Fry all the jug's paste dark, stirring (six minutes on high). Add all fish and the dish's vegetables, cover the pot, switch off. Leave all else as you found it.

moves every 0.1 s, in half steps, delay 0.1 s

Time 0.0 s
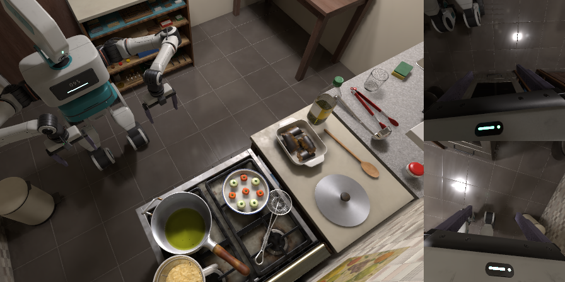C562 R350769378500600500419500442128e276711365 L439772436500600500581500558128e451716509

hold
R500496500 L500496500
R500488500e500488500 L500488500e500488500
R500476500e500476500 L500476500e500476500
R500466500e500466500 L500466500e500466500
R500458500e500460500 L500458500e500460500
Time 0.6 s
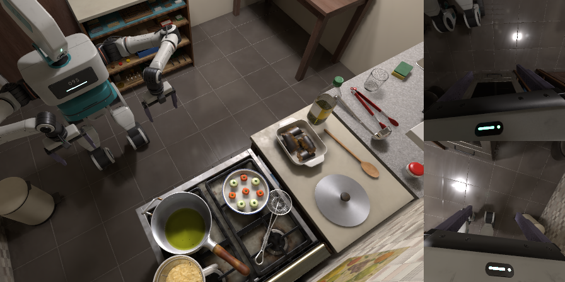C562 R350765378500600500419500442128e276709365 L439768436500600500581500558128e451714509

R500448500e501454502 L500448500e499454498
R500452500e501456502 L500452500e499456498
R500460500e500460500 L500460500e500462500
R500462500e500462500 L500462500e500462500
R500464500e500464500 L500462500e500462500
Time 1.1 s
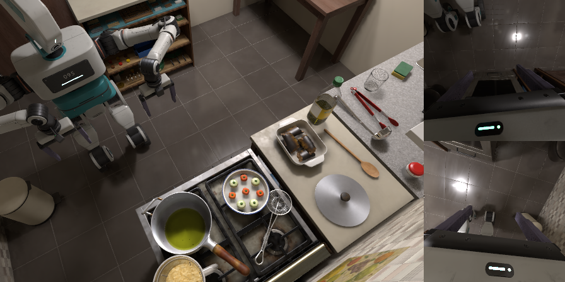C562 R350752378500600500419500442128e276697366 L439756436500600500581500558128e450702509

R500464500e500464500 L500464500e500464500
R500466500e500464500 L500466500e500464500
R500466500e500464500 L500466500e500464500
R500466500e500464500 L500466500e500464500
R500466500e500464500 L500466500e500466500
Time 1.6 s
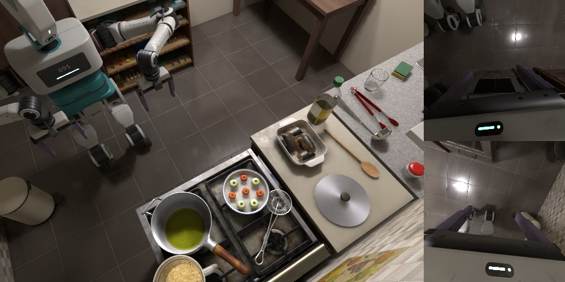C562 R350742378500600500419500442128e276687366 L439745436500600500581500558128e450692509

R500464500e500464500 L500464500e500466500
R500464500e500466500 L500464500e500464500
R500464500e500466500 L500464500e500464500
R500466500e500466500 L500466500e500466500
R500468500e500466500 L500468500e500466500
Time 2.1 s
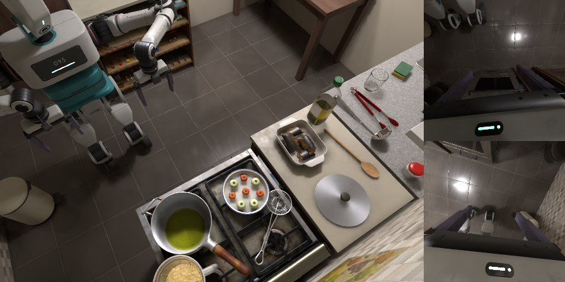C562 R350732378500600500419500442128e276677366 L438736436500600500581500558128e450682509

R500468500e500466500 L500468500e501466502
R500466500e500464500 L500466500e501464502
R500468500e499464498 L500468500e501464502
R500476500e499470498 L500476500e501470502
Re499484498 Le501484502
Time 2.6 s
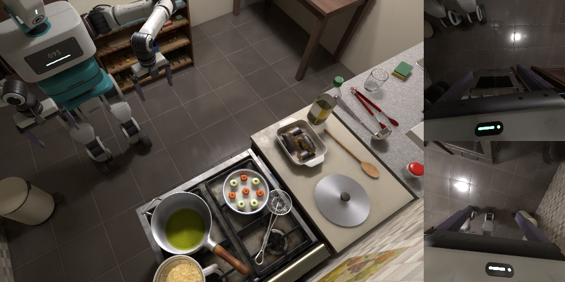C562 R350723378500600500419500442128e276667366 L438727436500600500581500558128e450673509

R500498500 L500498500
hold
hold
hold
R492494493497508503460 L487482487496504498500
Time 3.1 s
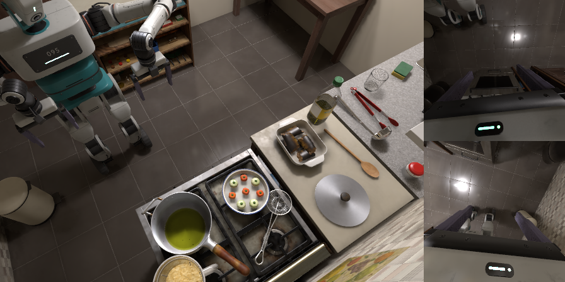C562 R350723378500600500419500442128e276665365 L438726436500600500581500558128e451671509

R483492488495518507460 L474462475491510495500
R475490482493526511460 L458444464487514493500
R470488478493532511500 L449436459482516491500
R467486478492534512460 L448432458480516491500
R465488477490536510460 L448430458481518492500
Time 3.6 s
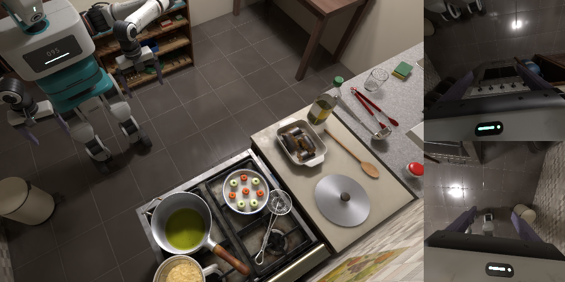C562 R344720374492600496408491461092e276663366 L429713427506599488587501549128e449666505

R465488477490536510461e489480509 L445430457481518492500e482460478
R461488475492536509500e484466515 L445432457480518491500
R461486475493534508500e480472514 L450440463482516491500
R460486473492534506500e479478512 L460450470484514493500
R457488473492536506500e476476515 L473464476488510494500
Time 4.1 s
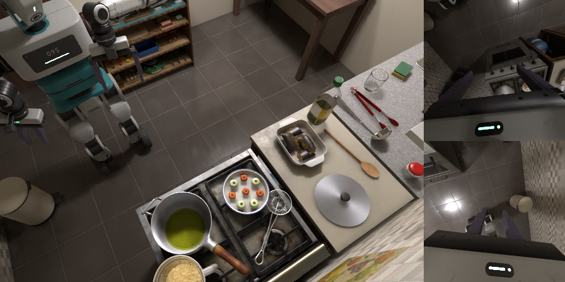C562 R334717367481598493402481495045e272657369 L414695417511595470594501534128e444656499

R456488471492536506500e474482513 L482476484492506496500
R454488468493536503500e470482514 L489488493
R449490466491536502500e466484515
R448490465491536502500e460494512 L500500500
R444490463492536499500e459504507
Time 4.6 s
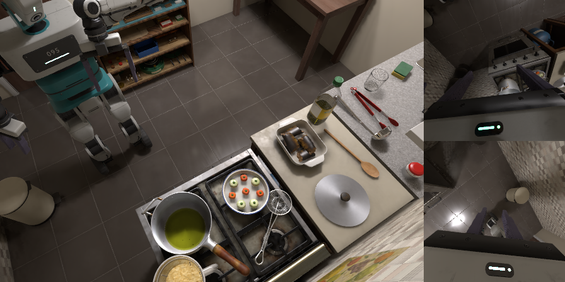C562 R320714359475597493407479530045e264652373 L411691414512593464595500530128e442653497

R442488460492536496500
R439488457492536496500
R437490454492536496500
R435490452491536495500
R433488449491534495500
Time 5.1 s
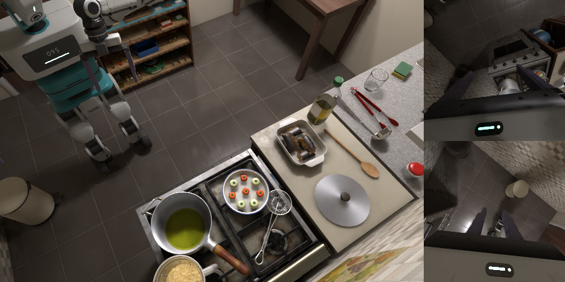C562 R304711347477597494423485562045e250656375 L411691414511593464595500530128e443653497

R430486446491534492500e456516515
R428486443491536492500
R431486443489534493500
R437486448491530495500
R446486456495526497500
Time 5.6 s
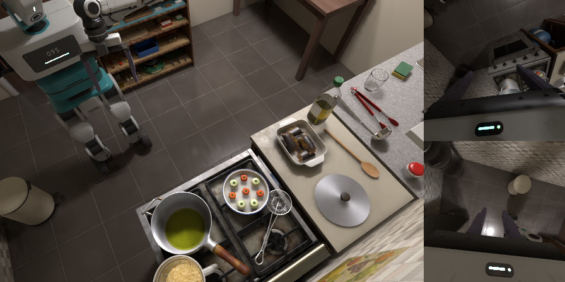C562 R285707332483598493447496584045e238661378 L411691414511593464595500530128e443653497

R462488466496520498500
R475492476494512499500
R488496489
R496498495498502501500
R500500500
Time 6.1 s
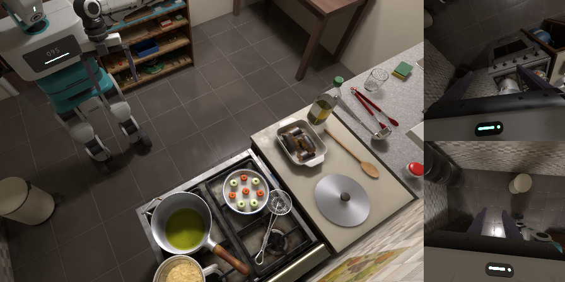C562 R277705325483598492458500591045e236663379 L411691414511593464595500530128e443653497

hold
hold
B500500505
B500500513
B500500522
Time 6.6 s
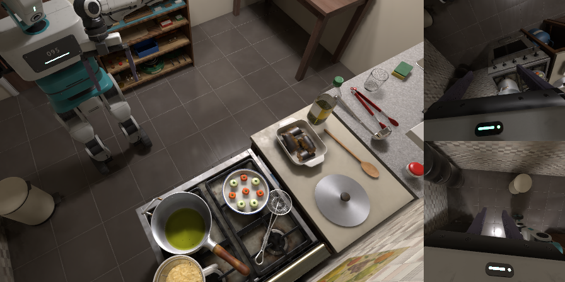C562 R278705325483598492458500591045e237663379 L412691415512593465595500531128e442653498

R503500500 B500500530
B500500539
R502500499 L501500502 B500500547
B500500554
R503500501500498500500 B500500560
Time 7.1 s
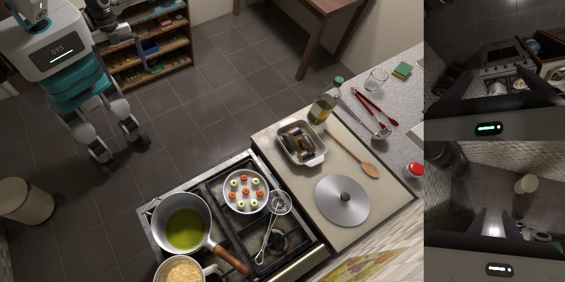C562 R302705320484598490445500584045e251663369 L421691429517593467589500545128e440653513

B500500566
B500500571
L501500502 B500500575
R502498499 B500500578
B500500579
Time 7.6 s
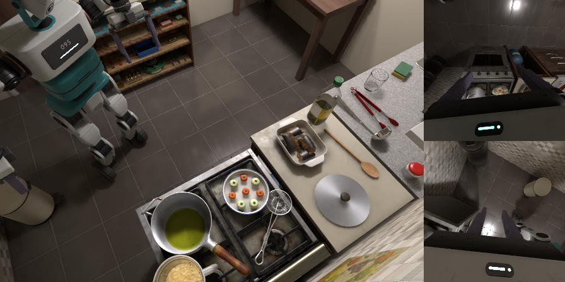C562 R346705322488598486424500565045e283663355 L432691458525593472574500567128e428653544

B500500580
B500500580
B500500579
B500500577
B500500574
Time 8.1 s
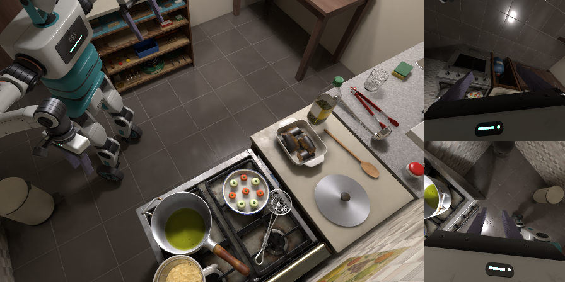C562 R395705338492598483408500539045e324663351 L435691493532593481551500586128e405653574

B500500569
R498500500 B500500564
B500500558
B500500551
L501500498 B500500544
